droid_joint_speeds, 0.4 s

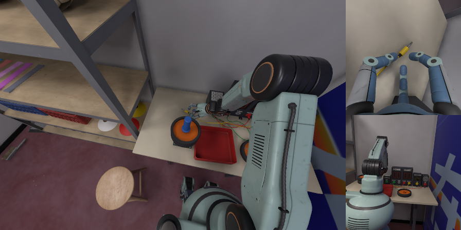R joints -4 43 110 95 35 -90, 502 182 819, 27 60 -75, 95 -3 32, 29, tips 0 -23 146, 20 11 147, -19 11 147. Torso joints 272. Base. Camera 38 223 1506, 51 10 -86, 20 -98 0

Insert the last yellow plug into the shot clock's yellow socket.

[-0.10, 0.20, -0.23, -0.03, -0.02, 0.05, 0.84, 0.000, 0.002, -0.001, -0.003, -0.003, -0.002, 0.002, -0.002, -0.002, 0.000, 0.000, 0.000, 0.000]
